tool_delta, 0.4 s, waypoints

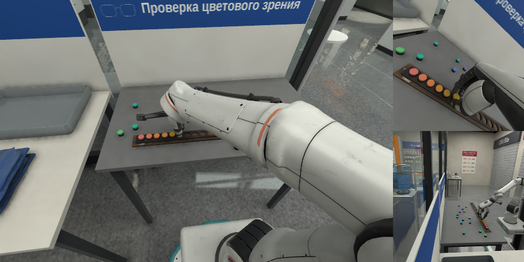R -70 511 478, 1 100 5, -11 -5 99, 15, tips 21 47 176, 34 83 178, 9 84 178, -14 60 80, -31 60 73. Base. Camera 564, 0 73 68, 100 0 0

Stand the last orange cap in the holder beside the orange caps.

R500500502500501500486t501509498i499495498m500495498r500500500l501500500 B500500500
